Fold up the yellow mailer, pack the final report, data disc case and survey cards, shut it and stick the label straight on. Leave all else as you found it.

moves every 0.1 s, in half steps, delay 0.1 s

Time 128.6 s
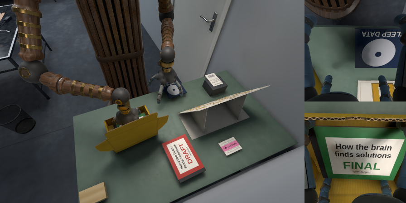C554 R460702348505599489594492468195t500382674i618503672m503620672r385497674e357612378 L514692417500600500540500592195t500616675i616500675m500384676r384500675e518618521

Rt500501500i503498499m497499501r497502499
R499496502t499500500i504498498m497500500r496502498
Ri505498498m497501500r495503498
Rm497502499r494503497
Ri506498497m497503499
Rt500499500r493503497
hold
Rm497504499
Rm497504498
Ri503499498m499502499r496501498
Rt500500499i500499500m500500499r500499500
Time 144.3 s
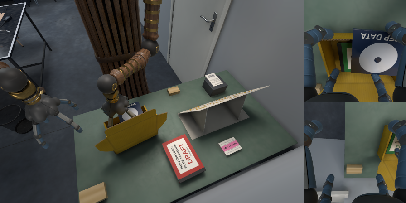C554 R385654331512599490594485469191t500395679i606500679m500605679r394500679e291569395 L446682357500600500532500595160t500599678i579500679m500419679r409493678e490631449

L501498502500498500500t500484502i490500500m500510500r519512501
Lt500479502i482500499m500518499r528514500
R501498502 Lt500478502i483500499m500517499r531514500
R503498505 Lt500482503i493500500m500507500r525515501
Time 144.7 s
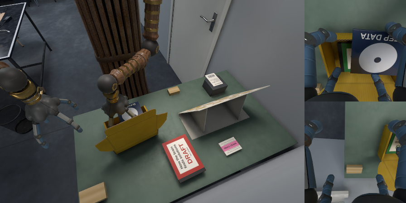C554 R385654331512599490594485469191t500395679i606500679m500605679r394500679e291569395 L446682357500600500531500595146t500597678i566500678m500432679r411491678e490631450

Lt500486502i505500501m500495501r517516501
Lt500489502i512500501m500488501r511515501
Lt500490502i513500501m500487501r508513501
Lt500492502i510500500m500490500r508512501
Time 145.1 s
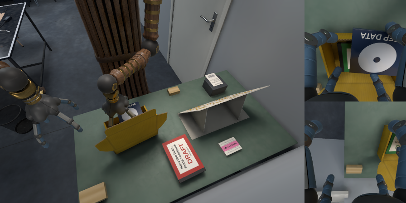C554 R385654331512599490594485469191t500395679i606500679m500605679r394500679e291569395 L446682357500600500531500595149t500598678i569500679m500429679r412491678e490631450

Rt500503500i495500500m500497500r503500500 L505500497t500493502i508500500m500492500r508511501
Rt500509500i490500500m500491500r509500500 L513502485t500494502r508510501
Rt500511500i488500500m500489500r511500500 L522502473
Rt500509500i488500500m500489500r511500500 L529504463t500488502i498500500m500502500r511510501
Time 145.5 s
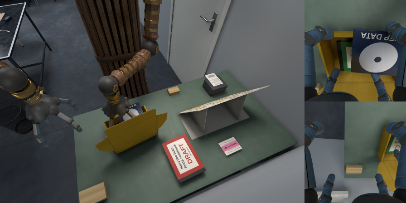C554 R385654331512599490594485469179t500401679i598500679m500599679r400500679e291569395 L448683354500600500531500595160t500600678i578500679m500420680r410493678e490631449

Rt500506500i488500500m500489500r511500500 L533512457t500483502i491500500m500509500r518512501
Rt500505500i488500500m500489500r511500500 L528524460t500478502i481500499m500519499r528513500
Rt500505500i488500500m500489500r511500500 L522538473t500472501i475500497m500525497r538514498
Rt500507500i488500500m500489500r511500500 L512550487t500476502i484500498m500516498r534515499
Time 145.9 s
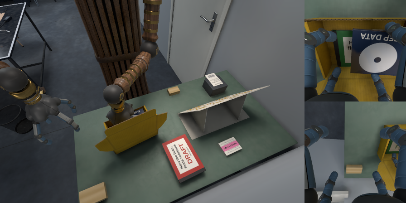C554 R385654331512599490594485469156t500410679i584500679m500586679r414500679e291569395 L454688345500600501531499595145t500597678i566500679m500432679r411491678e489630443

Rt500508500i488500500m500489500r511500500 L504554499t500483502i501500500m500499500r523518500
Rt500509500i488500500m500489500r511500500 L501546502t500488502i513500502m500487502r514520501
Rt500509500i488500500m500489500r511500500 L501534502t500490502i517500502m500483502r509518501
Rt500509500i488500500m500488500r512500500 L501524502t500492502i514500501m500486501r507516501
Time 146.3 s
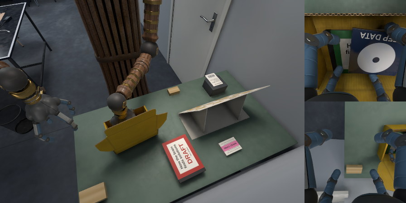C554 R385654331512599490594485469134t500420679i570500679m500573679r426500679e291569395 L455698344500600501531499595143t500597678i564500679m500435679r414488678e489630442

Rt500509500i488500500m500488500r512500500 L501514502t500493501i511500500m500489500r508513501
Rt500509500i488500500m500488500r512500500 Lt500493501i508500500m500489500r508511501
Rt500511500i488500500m500488500r512500500 Lt500493501i507499500
Rt500512500i495500500m500487500r513500500 Lt500493501r508509501
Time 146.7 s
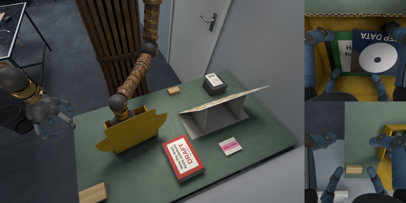C554 R385654331512599490594485469109t500431679i556500679m500559679r440500679e291569395 L455701344499600500531501595156t500599678i575500679m500423679r410492678e490630443

Rt500512500i495500500m500494500r506500500 Lt500493501i505499500
Rt500512500i496500500m500494500r506500500 Lr508508501
Ri499500500m500499500r502500500 Lt500495501m501498500r506504501
Rt500504499i492500498m500490498r511500498 Lt500498501i501500500m500499500r502502501
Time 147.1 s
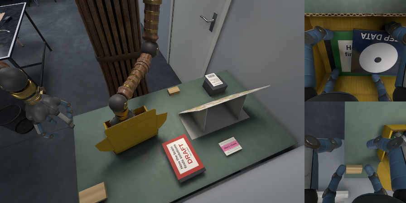C554 R385654331512599490594485469084t500446679i549500679m500550679r450500679e291569395 L455701344499600499531501595159t500599678i578500679m500420679r409493678e490630443

Rt500501500i499500500m500499500r502500500 Lt500501500i499500500m500499500r499500500
Rt500502500i498500500m500497499r503500499 Lt500501500i500501500
Rt500510498i489500497m500489496r510500496 L501500504t500502500i502500500m500498500r499500500
Rt500503500i501500500m500502500r498500500 Lt500502500i503500500m500496500r498501500
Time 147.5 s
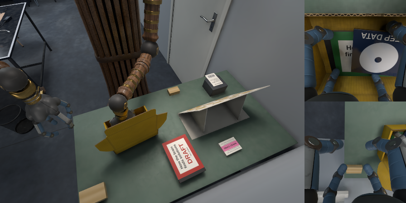C554 R385654331512599490594485469076t500450679i546500678m500545678r455500678e291569395 L455701344499600499531501595161t500601677i578500679m500420679r408492678e490630443

Ri503500501 Lt500503499i507500500m500492500r495502500
Lt500503501i520500500m500481500r491505501
Lt500505501i529500499m500473499r487506501
Lt500507501i531500497m500470496r486505500
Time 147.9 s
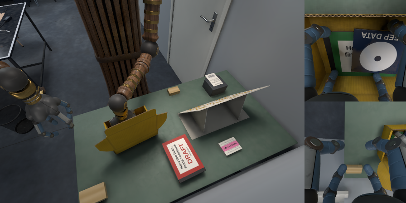C554 R385654331512599490594485469075t500452679i547500679m500547678r453500678e291569395 L455701344500600500531500595177t500605678i591500679m500408679r400495678e490630443

L500496500t500504500i513500499m500479496r493503500
L500482500t500500501i500500501m500497499
L501466502t500497501m500506502r502501501
L501446504i496500501m500508503r503501501
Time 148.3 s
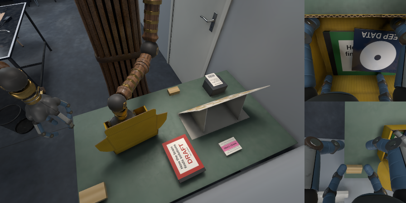C554 R385654331512599491594485469076t500452679i547500679m500547678r453500679e291569395 L455699344500600500531500595195t500609679i609500678m500387677r390499678e489630443

L497434510t500498500m500505501
L487432532r502500500
L474438555
L469452564
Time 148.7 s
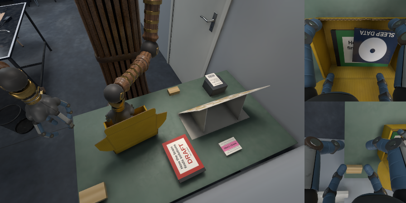C554 R385654331512599491594485469076t500452679i547500679m500547678r453500679e291569395 L453685348500600500531500595192t500606679i606499679m500394679r393500679e490630444

L473466559m500499500
L485482537
L496494515
hold
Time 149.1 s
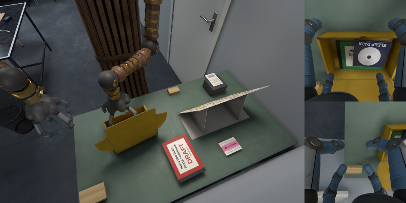C554 R385653331512599490594485469076t500452679i547500679m500547678r453500679e291569395 L448679358500600500531500595194t500606679i606500679m500393678r394500679e491632451

hold
L523490513496496499500t500498500i498500500m500503500r502500500
L549480524492492500500t500492500i493500500m500509500r507500500
L571474535490488499500t500488500i489500500m500513500r511500500
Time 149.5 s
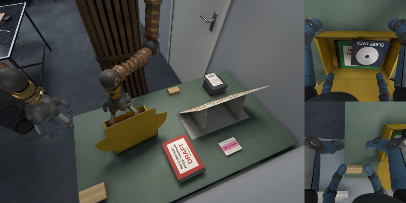C554 R385654331512599491594485469076t500452679i547500679m500547678r453500679e291569395 L451677359501600498529502596190t500605679i605500679m500395679r395500679e492632452

L584470541488486497500t500490500i489500500m500512500r511500500
L590466542487484496500t500493500i489500500m500512500r511500500
L592466543487484496500t500496500i489500500m500512500r511500500
L592466543487484496500t500495500i489500500m500511500r511500500e536496571
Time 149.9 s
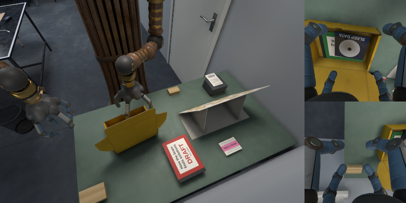C554 R385654331512599490594485469076t500452679i547500679m500547678r453500679e291569395 L469670367502599489519511598162t500592679i591500679m500410679r409500679e498633467

L592466543487484496500t500494500i491500500m500505501r509500500e538494571
L592466543487484496500t500492500i496500500m500504501r504500500
L592466541486482498500t500492500i497500500m500502500r503500500
L592460528484480498500t500499500i492500500m500510500r508500500
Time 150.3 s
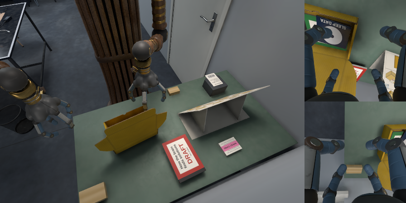C554 R385654331512599491594485469076t500452679i547500679m500547678r453500679e291569395 L489663376506598479507521598146t500585679i582500679m500419679r418500679e506632484

L591454516482476499500i499500500m500500499r501500500
L583448493481474501500t500498500m500499500
L575442471479472502500
L566440452478470504500m500498500
